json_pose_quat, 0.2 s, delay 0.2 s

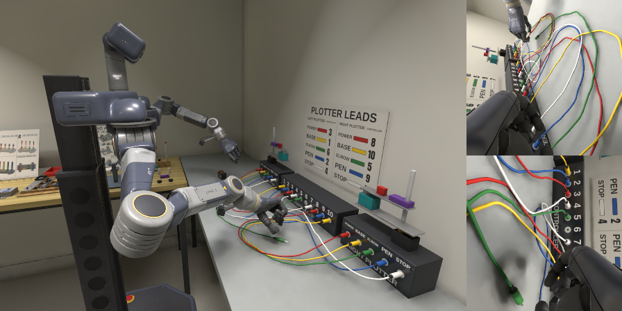R 506 -305 44, 49 -45 -75, 71 71 4, 10, tips 17 29 106, 17 65 108, 7 44 74, -10 40 66, -22 39 59. L 515 208 121, 50 -3 -86, 1 100 -3, 10, tips 17 -29 106, 18 -65 108, 6 -43 74, -10 -40 66, -21 -39 59. Base. Camera 154 -912 486, 29 92 -27, 95 -30 -1
{"right": {"position": [0.506, -0.305, 0.044], "rotation": [0.335, 0.363, 0.861, -0.120], "gripper": 0.010, "thumb": [0.017, 0.029, 0.106], "index": [0.017, 0.065, 0.108], "middle": [0.007, 0.044, 0.074], "ring": [-0.010, 0.040, 0.066], "little": [-0.022, 0.039, 0.059]}, "left": {"position": [0.515, 0.208, 0.121], "rotation": [0.260, 0.003, 0.966, -0.014], "gripper": 0.010, "thumb": [0.017, -0.029, 0.106], "index": [0.018, -0.065, 0.108], "middle": [0.006, -0.043, 0.074], "ring": [-0.010, -0.040, 0.066], "little": [-0.021, -0.039, 0.059]}, "base": [0.000, 0.000, 0.000]}

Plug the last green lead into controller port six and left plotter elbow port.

{"right": {"position": [0.505, -0.309, 0.016], "rotation": [0.338, 0.369, 0.857, -0.124], "gripper": 0.011, "thumb": [0.017, 0.029, 0.107], "little": [-0.021, 0.039, 0.059]}, "left": {"index": [0.017, -0.065, 0.108], "ring": [-0.010, -0.041, 0.065]}}
